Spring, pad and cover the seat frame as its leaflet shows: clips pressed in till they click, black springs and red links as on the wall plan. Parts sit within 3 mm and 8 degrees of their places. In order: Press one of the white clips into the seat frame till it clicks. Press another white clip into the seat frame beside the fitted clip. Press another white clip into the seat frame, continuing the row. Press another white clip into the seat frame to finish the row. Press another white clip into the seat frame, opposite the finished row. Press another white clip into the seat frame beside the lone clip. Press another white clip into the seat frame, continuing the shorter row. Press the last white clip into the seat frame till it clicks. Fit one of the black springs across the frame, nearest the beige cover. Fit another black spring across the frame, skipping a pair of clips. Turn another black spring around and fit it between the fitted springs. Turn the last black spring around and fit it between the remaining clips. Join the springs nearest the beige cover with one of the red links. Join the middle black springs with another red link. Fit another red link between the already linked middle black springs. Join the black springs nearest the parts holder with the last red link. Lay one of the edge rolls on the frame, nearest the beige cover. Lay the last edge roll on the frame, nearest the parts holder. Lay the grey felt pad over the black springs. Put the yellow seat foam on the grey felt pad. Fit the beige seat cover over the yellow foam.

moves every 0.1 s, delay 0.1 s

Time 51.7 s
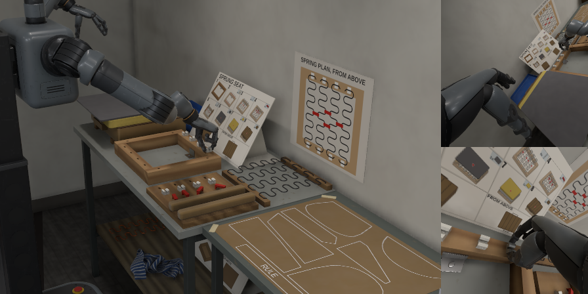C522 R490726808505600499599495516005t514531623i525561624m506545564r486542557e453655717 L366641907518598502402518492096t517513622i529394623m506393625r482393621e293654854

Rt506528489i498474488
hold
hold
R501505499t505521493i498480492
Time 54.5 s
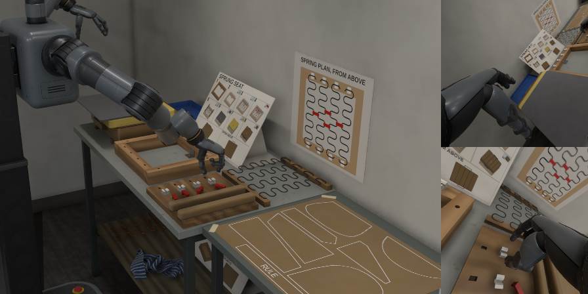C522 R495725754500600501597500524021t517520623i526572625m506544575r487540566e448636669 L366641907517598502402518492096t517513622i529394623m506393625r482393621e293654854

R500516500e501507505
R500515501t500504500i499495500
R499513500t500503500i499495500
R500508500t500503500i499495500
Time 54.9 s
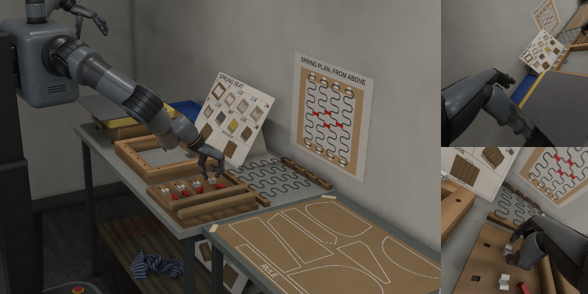C522 R495731754499600501597500524014t517525623i525567625m506544575r487540566e448639671 L366641907517598502402518492096t517513622i529394623m506393625r482393621e293654854

R500504500t500503500i499495500
Rt500504500i499495500
R500501499t501504499i500495498
Rt502514496i499485494m500500497r500500498
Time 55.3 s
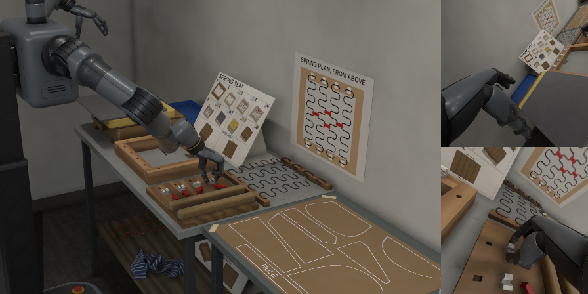C522 R495733754500600501597500524009t516528624i525562625m506544575r487540566e448640671 L366641907517598502402518492096t517513622i529394623m506393625r482393621e293654854

Rt503523492i498477489r500500497
Rt503525491i498475489m500500497
Rt504525491i498475488m500500497r500500497
Rm500500497r500500497
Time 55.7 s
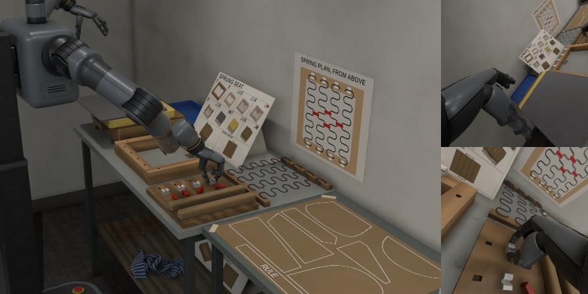C522 R495733754500600501597500524006t515530623i525561624m506544572r487540564e448641671 L366641907517598502402517492096t517513622i529394623m506393625r482393621e293654854

R499493500m500500497
R499480500m500500497r500500497
R494469504
R483464512m500500497r500501497
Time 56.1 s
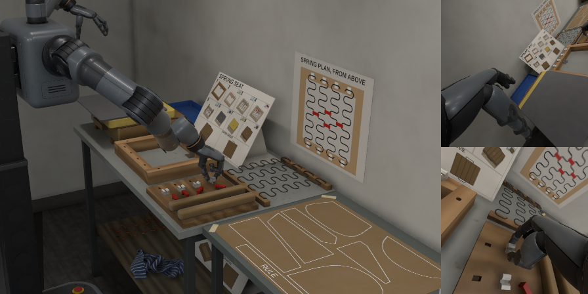C522 R495730754500600501597500524006t514530623i525561624m506544568r487540560e448638670 L366641907517598502402517492096t517513622i529394623m506393625r482393621e293654854

R472470522e505492503
R463486530t508524491m500500497
R457498534m500501498r500501499
R455502534
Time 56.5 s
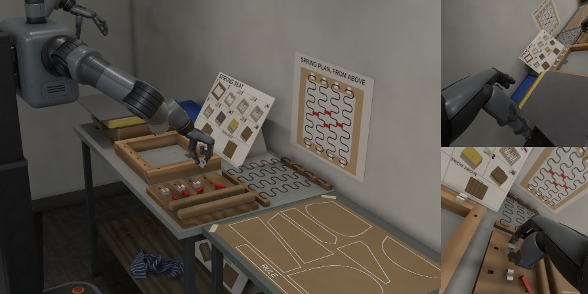C522 R484718762500600501597500524006t514530623i525561624m506544565r487541558e450636671 L366641907517598502402518492096t517513622i529394623m506393625r482393621e293654854

R455502534500499500500e503527525
R455501534e503527529
R455502534e500529532
R455502535e497530536
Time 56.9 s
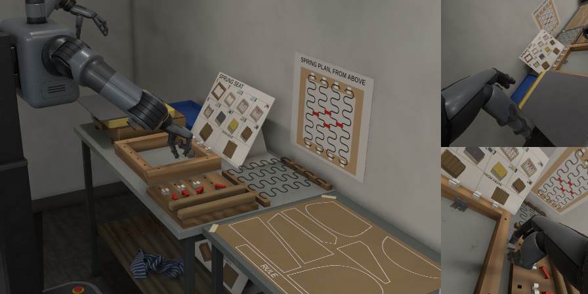C522 R464719776500600501597500525006t515530623i525561624m506545564r487542557e451648682 L366641907517598502402517492096t517513622i529394623m506393625r482393621e293655854

R456501535e495528538
R455502534e493527540
R455501534500499500500e490525542
R455501533e487523543
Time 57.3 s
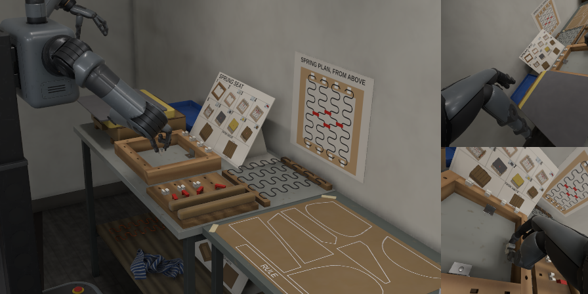C522 R442720793500600501597500525006t515530623i525561624m506545564r487542557e447663703 L366641907517598502402517492096t517513622i529394623m506393625r482393621e293655854

R456501533e484520543
R456502533e481517544
R458501532e479514541
R462501529e479511537
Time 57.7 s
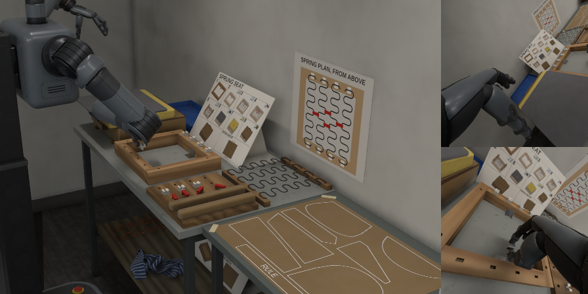C522 R425720805500600501597500525006t515530623i525561624m506545564r487542557e441670717 L366641907517598502402517492096t517513622i529394623m506393625r482393621e293654854

R468501524e481507531
R474501519t508525491i498475488r500501499
R483500513
hold
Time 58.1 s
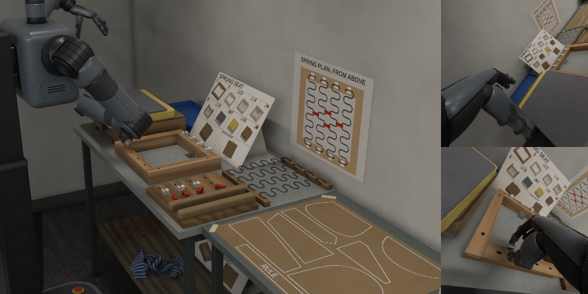C522 R411720816499600501597500525006t515530623i525561624m506545564r486542557e433673731 L366641907517598502402517492096t517513622i529394623m506393625r482393621e293654854

R499500501
hold
hold
R500502500499501498500
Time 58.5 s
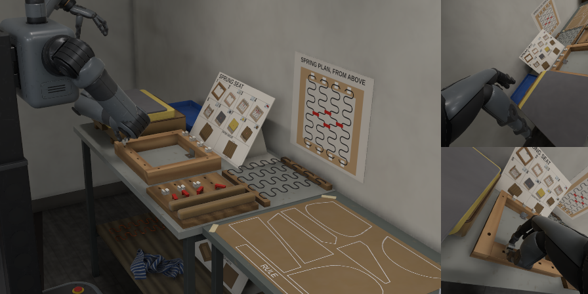C522 R409720818499600501597500525007t516530623i525561624m506545564r486543556e431674733 L366641907517598502402517492096t517513622i529394623m506393625r482393621e293654854

R500503501498502496500
R500504501
R500506500
R499506499
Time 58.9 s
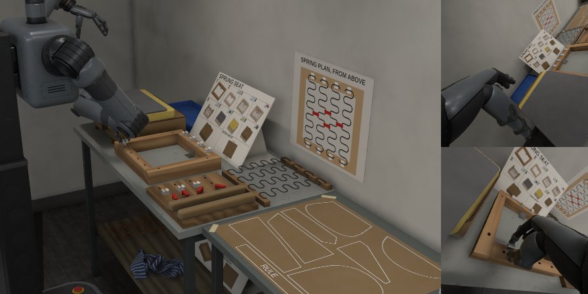C522 R409722818503600499597497524007t516530623i525561624m506545564r486543556e430674734 L366641907517598502402518492096t517513622i529394623m506393625r482393621e293654854

R500504499
R500502500
hold
hold
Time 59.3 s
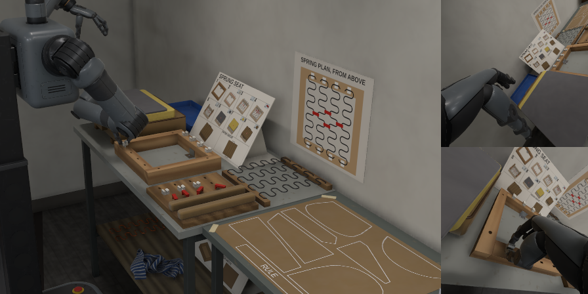C522 R409724818503600499597498524007t516530623i525561624m506545564r486543556e430674734 L366641907517598502402518492096t517513622i529394623m506393625r482393621e293654854

hold
R500504500500504500500t507526490i498473488
R500507501499508499500t507527490i498473487
R500508501499507499500
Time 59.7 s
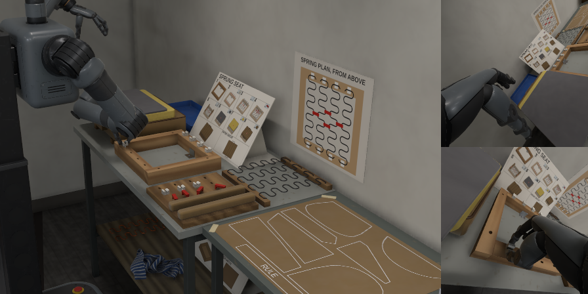C522 R409725818503600499598498520007t516530623i525561625m506545564r486543556e427675735 L366641907517598502402518492096t517513622i529394623m506393625r482393621e293654854

R500509501500503500500
R501511500
R501512500
R501512500t505527490
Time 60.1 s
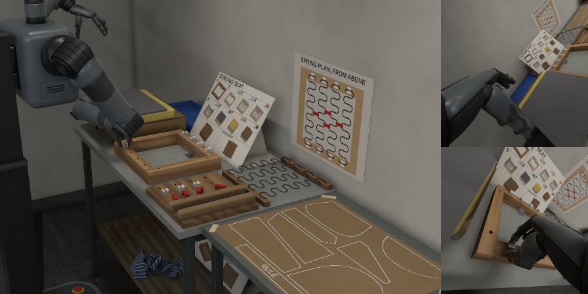C522 R409726818503600499599497515006t515530623i525560624m506545564r486543556e426675736 L366641907518598502402518492096t517513622i529394623m506393625r482393621e293654854

hold
hold
hold
R501505499t504520493i498480491
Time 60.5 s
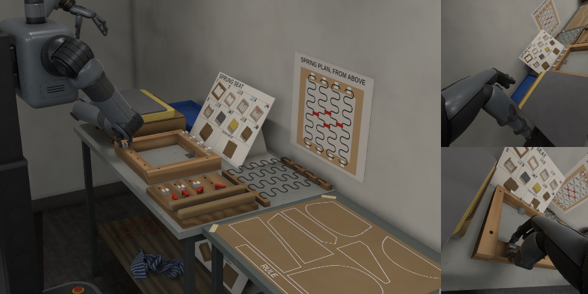C522 R409726818503600499599497515006t513530623i525560624m506545564r486543556e426676736 L366641907518598502402518492096t517513622i529394623m506393625r482393621e293655853

R501499499t502507499i500493498e504498501
R500499500t500499500i500501500
R500497500t500499500
R502487497t500499500i500502500
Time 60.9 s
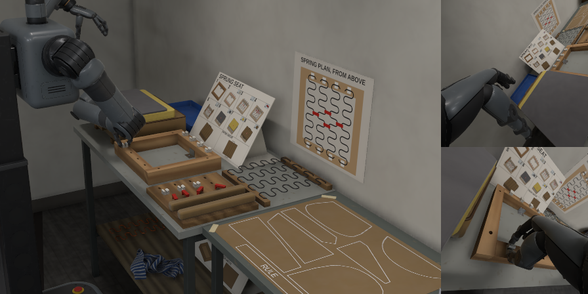C522 R409726818503600498599498515008t513529623i525561624m506545564r486543556e427675736 L366641908517598502402517492096t517513622i529394623m506393625r482393621e293655854

R506477493t500499500i500501500
R518480482500499500500t501495500i501505500m500500502r500499502
R530489470500498501500t502493500i501508500m500499505r500499505e525493466
R537496463i501508500m500498507r500499505e528491456
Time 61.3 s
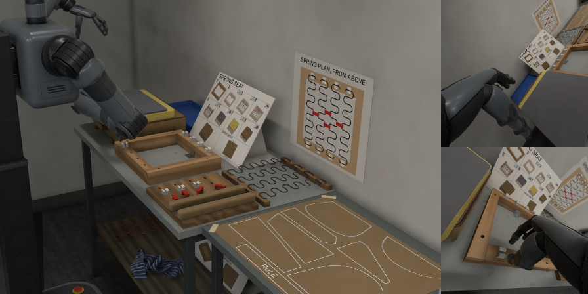C522 R414718813503600499599497516014t514525623i525565625m506545565r487542557e434673728 L366641908518598502402518492096t517513622i529394623m506393625r482393621e293654854

R539499461500499501500t502497500m500499507r500499505e525488453
R539500460m500500506r500499505e522486451
R538500461500499500500r500499505e519482450
R538500462500499500500e516479450
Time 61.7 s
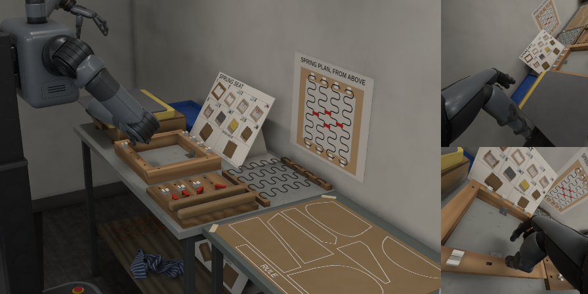C522 R429718798502600499598499518020t516521623i526572625m506543573r487541563e442669712 L366641907517598502402518492096t517513622i529394623m506393625r482393621e293654854

R539500461500498501500m500500501e513474450
R539500461e509471451
R539500460500499500500e506468453
R539500461500499500500e503466456
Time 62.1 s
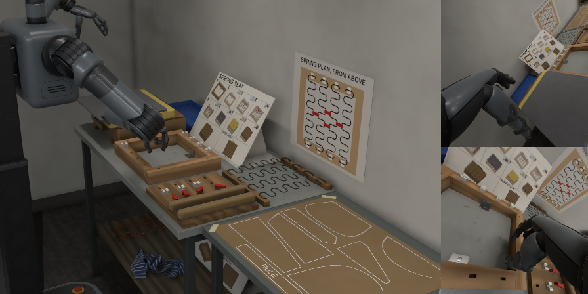C522 R446718782501600499598499520021t516521623i526572625m506544575r487541566e448658690 L366641907518598502402518492096t517513622i529394623m506393625r482393621e293654854

R538500461500499501500e500464459
R539499461501499501500e497462463
R538500461e495462467
R538500462500499500500
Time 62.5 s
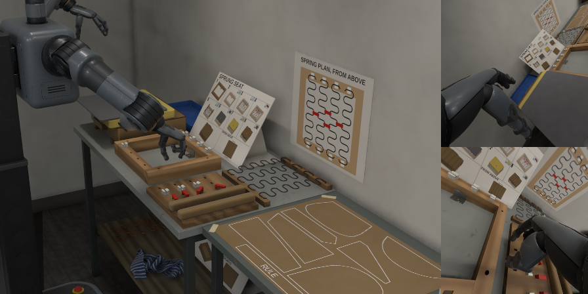C522 R463718765500600500597500522021t516521623i526572625m506544575r487541566e448643673 L366641907517598502402518492096t517513622i529394623m506393625r482393621e293655854

R536501464500499500500
R530505470501499500500
R524510476
R515515485500499500500
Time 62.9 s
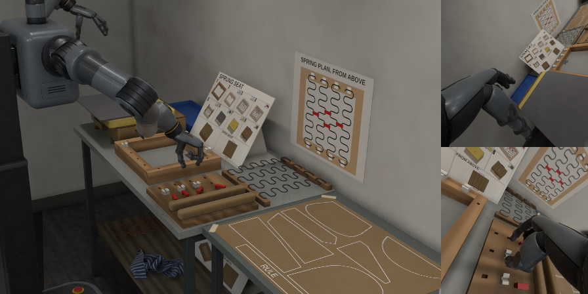C522 R478719750500600501597500524021t516521623i526572625m506544575r487541566e445630663 L366641907517598502402518492096t517513622i529394623m506393625r482393621e293655854

R506518493
R501513498
hold
R500500500
